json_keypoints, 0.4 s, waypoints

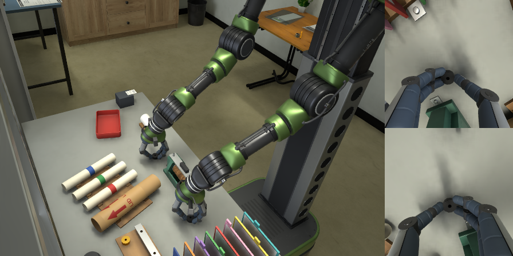R 589 -168 18, -9 -8 -99, -96 26 7, 16, tips 0 -17 145, 12 15 146, -12 16 146. L 620 142 19, -2 7 -100, 81 -58 -6, 15, tips 0 17 145, 12 -15 147, -12 -15 146. Base. Camera 1007 665 921, -44 -63 -63, -85 53 7
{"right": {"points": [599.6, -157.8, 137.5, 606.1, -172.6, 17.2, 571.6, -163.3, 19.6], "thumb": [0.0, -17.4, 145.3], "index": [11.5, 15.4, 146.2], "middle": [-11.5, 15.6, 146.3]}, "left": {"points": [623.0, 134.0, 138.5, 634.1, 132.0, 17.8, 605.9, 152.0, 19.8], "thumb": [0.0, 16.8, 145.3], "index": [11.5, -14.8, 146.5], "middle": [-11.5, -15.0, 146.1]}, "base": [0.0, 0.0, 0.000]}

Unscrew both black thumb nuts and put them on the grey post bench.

{"right": {"points": [600.4, -157.8, 152.7, 613.6, -174.4, 32.0, 565.6, -161.6, 35.3], "thumb": [0.0, -26.4, 145.3], "index": [11.5, 24.5, 146.4], "middle": [-11.5, 24.7, 146.5]}, "left": {"points": [623.7, 134.2, 155.3, 640.5, 128.2, 34.2, 600.9, 156.2, 37.1], "thumb": [0.0, 25.3, 145.4], "index": [11.5, -25.4, 146.6], "middle": [-11.5, -24.9, 146.3]}, "base": [0.0, -0.3, 0.000]}
